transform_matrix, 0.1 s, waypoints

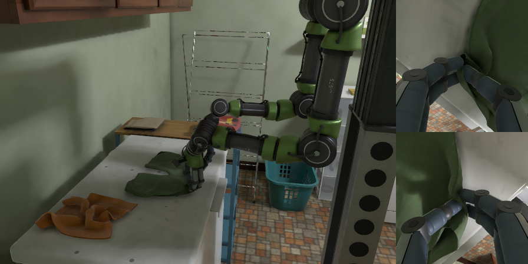R 473 -89 879, 0 1 -100, -74 -67 0, 0, tips 0 -7 145, 12 5 145, -12 7 147. L 472 117 879, 0 1 -100, 72 -69 -1, 0, tips 0 6 145, 12 -7 146, -12 -7 146. Base. Camera 238 1150 1496, 19 -91 -36, -98 -21 2
right matrix: 0.672 -0.741 -0.004 0.473 -0.741 -0.672 0.005 -0.089 -0.007 -0.001 -1.000 0.879; gripper: 0.000; thumb: 0.000 -0.007 0.145; index: 0.012 0.005 0.145; middle: -0.012 0.007 0.147
left matrix: 0.692 0.722 -0.003 0.472 0.722 -0.692 0.005 0.117 0.002 -0.006 -1.000 0.879; gripper: 0.000; thumb: 0.000 0.006 0.145; index: 0.012 -0.007 0.146; middle: -0.012 -0.007 0.146
base: 0.000 0.000 0.000

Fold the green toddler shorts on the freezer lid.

right matrix: 0.672 -0.741 -0.002 0.473 -0.741 -0.672 -0.004 -0.089 0.002 0.004 -1.000 0.879; gripper: 0.019; thumb: 0.000 -0.023 0.145; index: 0.012 0.022 0.146; middle: -0.012 0.024 0.147
left matrix: 0.692 0.722 0.002 0.472 0.722 -0.692 0.001 0.117 0.002 0.000 -1.000 0.879; gripper: 0.021; thumb: 0.000 0.024 0.145; index: 0.012 -0.024 0.146; middle: -0.012 -0.024 0.146
